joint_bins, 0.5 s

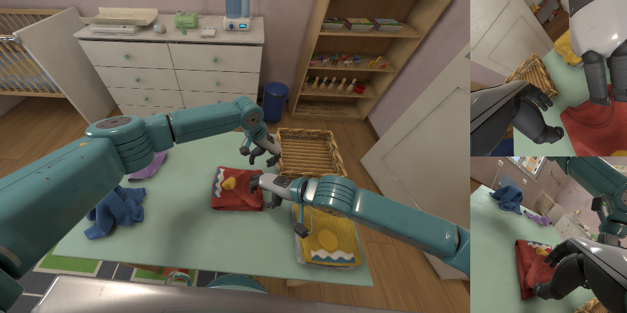R joints 41 45 -68 124 33 -46 28, 380 -51 869, 6 22 -97, 63 75 20, 47, tips 15 16 125, 21 78 126, 4 78 125. L joints 76 5 -85 65 77 -60 -23, 509 -51 869, 1 22 -98, -17 96 21, 46, tips 15 -16 124, 21 -77 126, 4 -78 125. Torso joints 325. Base. Camera 137 6 1374, 61 5 -79, 9 -100 0

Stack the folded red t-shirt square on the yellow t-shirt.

121 101 135 140 89 53 175 125 128 128 128 128 128 128 128 128 128 119 144 139 142 136 141 118 122 128 128 128 128 128 128 128 128 128 128 128 128 128
